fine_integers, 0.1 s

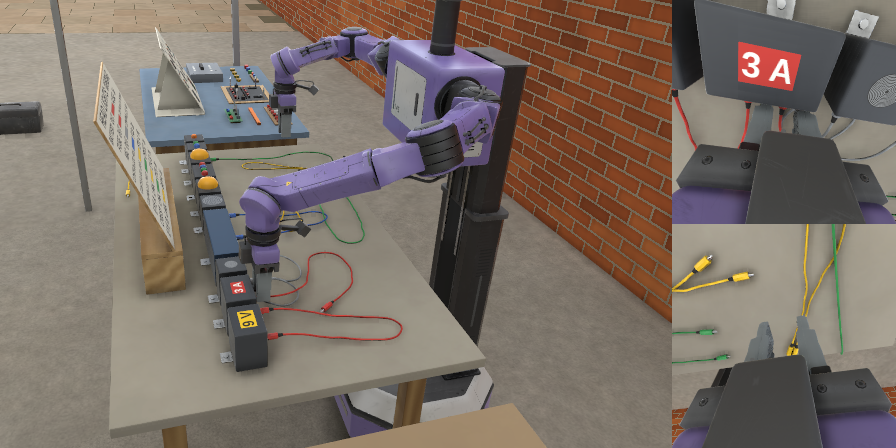R 381 -339 946, 1 1 -100, 2 -100 -1, 30. L 577 368 856, 4 0 -100, 3 -100 0, 27. Base. Camera 743 1380 1569, -27 -84 -47, -96 28 5
38147,-33882,94554,-31361,-390,-83,3005,57669,36813,85582,31391,513,582,2687,0,0,0

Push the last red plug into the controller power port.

38034,-33910,94595,-31361,-391,-103,3005,53962,37210,88334,31274,3142,494,2687,8,0,-4
